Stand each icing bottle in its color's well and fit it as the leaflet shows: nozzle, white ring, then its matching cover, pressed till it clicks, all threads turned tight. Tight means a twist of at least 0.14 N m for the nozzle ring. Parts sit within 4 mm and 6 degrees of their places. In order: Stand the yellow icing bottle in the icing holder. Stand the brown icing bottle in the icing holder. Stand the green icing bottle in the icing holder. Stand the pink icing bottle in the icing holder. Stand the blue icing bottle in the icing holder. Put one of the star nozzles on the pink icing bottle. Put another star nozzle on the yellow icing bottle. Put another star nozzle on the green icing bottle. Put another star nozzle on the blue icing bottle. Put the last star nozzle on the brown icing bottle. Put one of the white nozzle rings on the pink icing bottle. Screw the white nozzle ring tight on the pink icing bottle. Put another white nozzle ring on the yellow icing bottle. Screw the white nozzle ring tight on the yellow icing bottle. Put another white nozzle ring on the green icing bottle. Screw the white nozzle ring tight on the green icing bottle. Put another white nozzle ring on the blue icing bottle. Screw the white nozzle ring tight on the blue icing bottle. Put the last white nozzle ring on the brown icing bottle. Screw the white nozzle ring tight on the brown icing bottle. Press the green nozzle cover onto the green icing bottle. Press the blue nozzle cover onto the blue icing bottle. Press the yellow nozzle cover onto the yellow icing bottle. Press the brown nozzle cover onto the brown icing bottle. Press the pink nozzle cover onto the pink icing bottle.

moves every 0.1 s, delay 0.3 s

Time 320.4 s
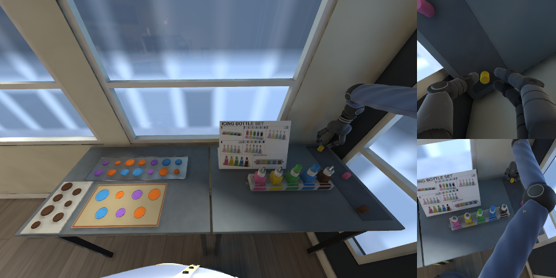C542 R693665417498600503420497560030t500473676i515526678m485526678e655546312

R500501499
hold
hold
hold
R499504497
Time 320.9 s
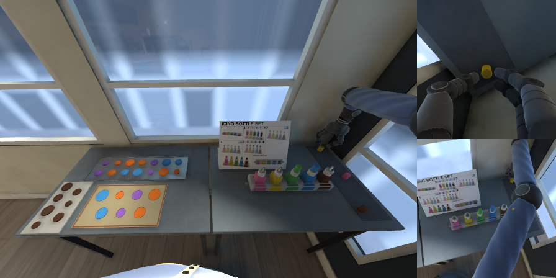C542 R696669420500600504419498558030t500473676i515526678m485526678e648555320

R499510497
R499514497
R499515498
R498512498
R497507499
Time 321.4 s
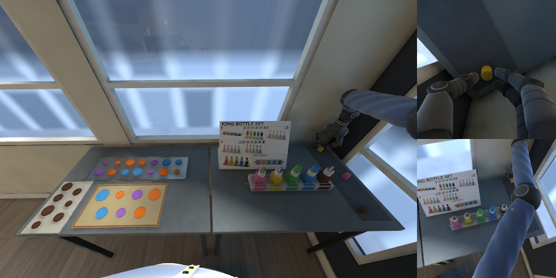C542 R697672420500600504419498558030t500473676i515526678m485526678e648556320

R498502498
hold
hold
Rt500505500i500496500m500495500
hold
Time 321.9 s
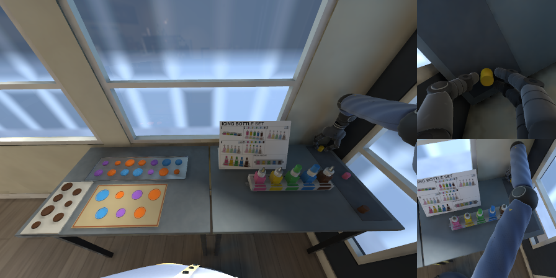C542 R697678420500600504419498558030t500473676i515526678m485526678e647561321

R498499497i500496500
Rt500505500i500496500m500495500
Ri500496500
Rt500505498i500496499m500496499
Rt500519491i500486494m500486494
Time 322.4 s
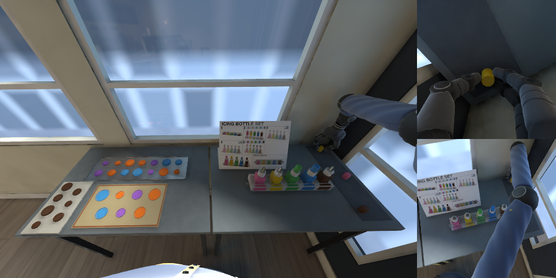C542 R697678420500600504419498558021t500477676i515522678m485521678e647561321

Rt500530484i500477490m500476489
R497495497t500530485i500476490
R493489495t500531483i500474488m500476489
R487484491t500532482i500472487m500476489
R479480485
R470478480
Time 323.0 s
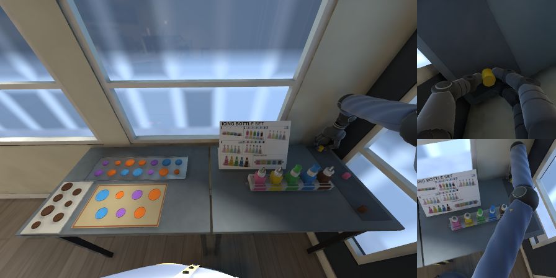C542 R696678420500600504419498558014t500482675i515520677m485517677e648560320

R463476476
R458476474
R457478473e516483477
R457479473
R456479473
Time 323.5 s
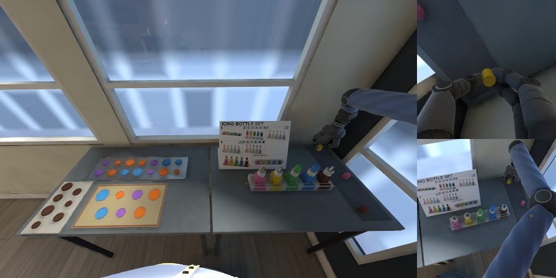C542 R681666411501600504419498558013t500482674i515520677m485517676e664546302

R456480473
R456481473
R456481473
R456481473e504490490
R456482472e502487492
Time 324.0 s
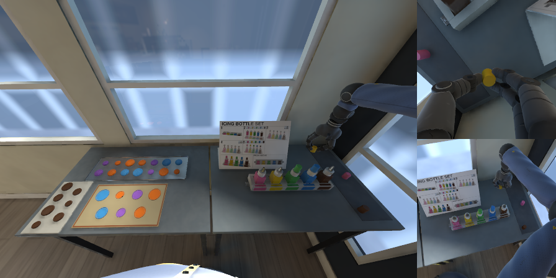C542 R660657398501600505419498558013t500482674i515520677m485517676e671539291

R455482473e499482495
R455483473t500531483i500471486e498481496
R455483473
R455485472
R455485472e497492501
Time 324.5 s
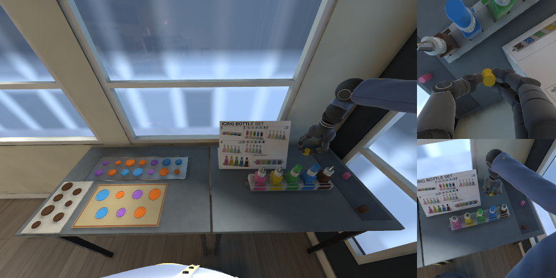C542 R636647384501600505419498558013t500482674i515520677m485517676e673532283

R455486473e491478504
R454486473e490477505
R454487472
R457490473
R463494478
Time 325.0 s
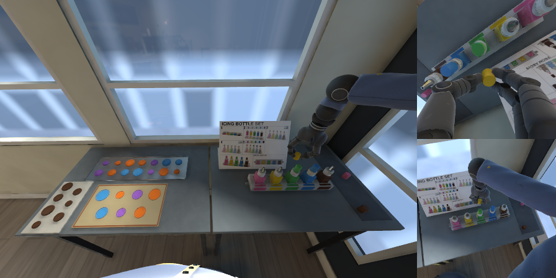C542 R612640369500600505419498558013t500482674i515520677m485517676e672523282

R471499483
R481502489499500500500
R490502495
R496501498
R498500498
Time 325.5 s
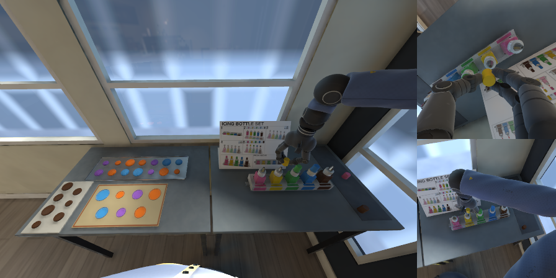C542 R591636356500600504419498558013t500482674i515520677m485517676e668518286

hold
hold
hold
hold
hold
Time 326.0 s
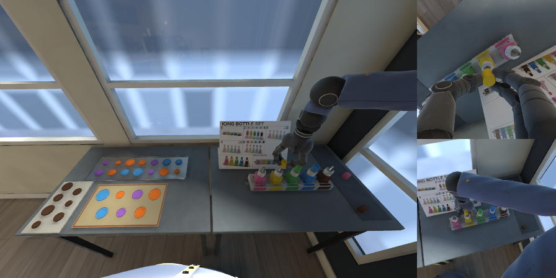C542 R589637355500600504419498558013t500482674i515520677m485517676e668519288

R499500500
Re501500499
R499499499
hold
Rt500531484i500470485
R499500499500500501500
R500507500500500504500
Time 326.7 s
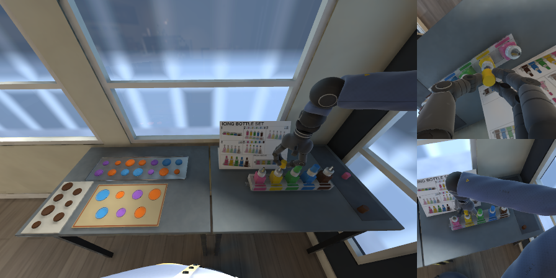C542 R589637355500600503419498558013t500482674i515520677m485517676e667518288

R500515500501500506500
R500519500501500504500
R499517500
R498513499
R498508499e503506499
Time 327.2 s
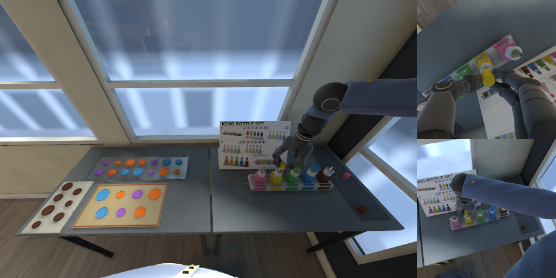C542 R589642355494600504419493558013t500482675i515520677m485517676e670523285

R499506499e502504499
R499509499e501506501
R499511499e502508501
R499512498t500532482i500473489m500475489e502508501
R499512498e502509501
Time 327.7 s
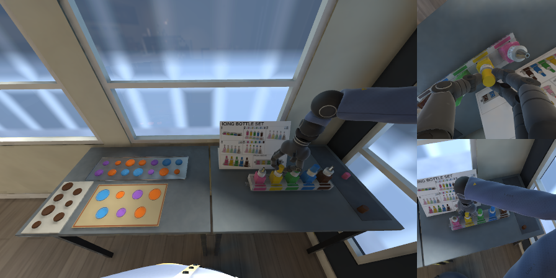C542 R590648356494600505419492558013t500482675i515519677m485516676e671526287

R499511498e501507501
R499505498e500502500
R498499499499500500500
R498495499
R498492498
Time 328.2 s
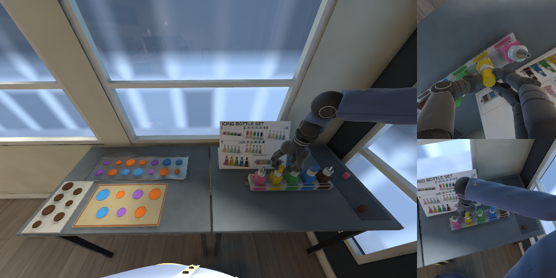C542 R590648356494600505419492558013t500482674i515520677m485517676e671526286

hold
R499494498
R499496499
hold
hold
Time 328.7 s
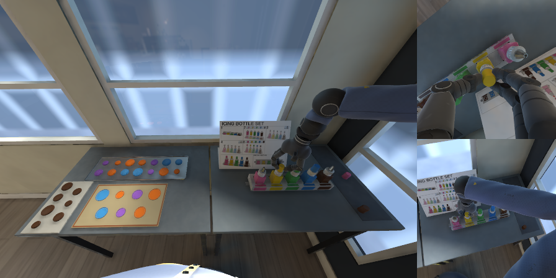C542 R589646355493600504419492558013t500483674i515520677m485517677e671525285

R499501500t500517493i500485495m500487495
R499503499t500499500i500499500m500499500
R499502499t500499500i500501500m500501500
Rt500498500i500502500m500502500
Rt500500499
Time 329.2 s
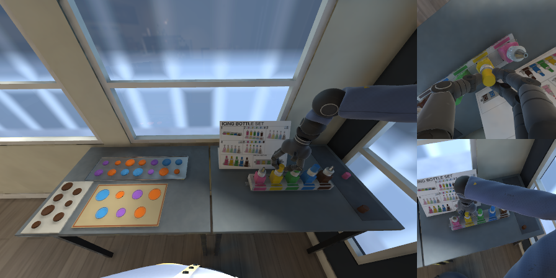C542 R589647355493600504419492558015t500481675i515521678m485517677e671526285

hold
hold
Ri500500499
Rm500501499
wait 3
R498487499t500499500i500501500m500501500
R501475497
R512473488e509489477
